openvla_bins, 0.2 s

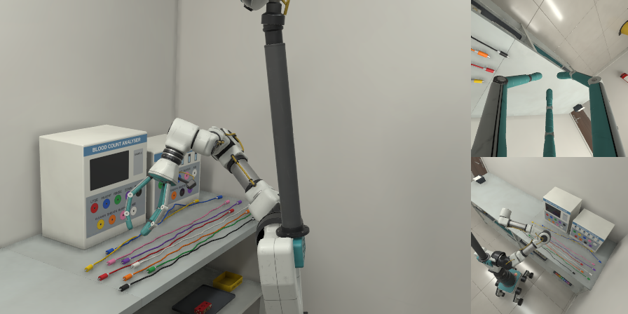R -259 197 1380, -37 90 -22, -21 -32 -92, 38, tips 0 -25 199, 22 13 200, -22 13 200. Base. Camera 1660, 6 -97 -23

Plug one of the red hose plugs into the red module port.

83 116 157 116 118 165 55 128 128 128 128 128 128 128 128 128 128 128 128
